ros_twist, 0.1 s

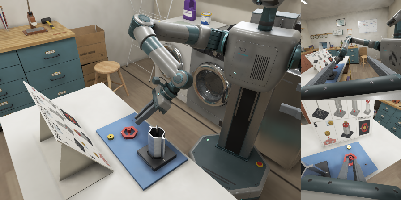R 666 -282 953, 47 -51 -72, -73 -68 1, 17. L 516 215 1188, -14 -99 -7, -99 14 5, 128. Base. Camera 1208 202 1567, -65 -50 -58, -61 80 -1

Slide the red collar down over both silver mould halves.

right_twist: {linear: {x: 0.038, y: -0.042, z: -0.088}, angular: {x: 0.00, y: 0.00, z: 0.00}}
right_gripper: {position: 0.057}
left_twist: {linear: {x: 0.000, y: 0.000, z: 0.000}, angular: {x: 0.00, y: 0.00, z: 0.00}}
left_gripper: {position: 0.128}
cmd_vel: {linear: {x: 0.000, y: 0.000}, angular: {z: 0.00}}
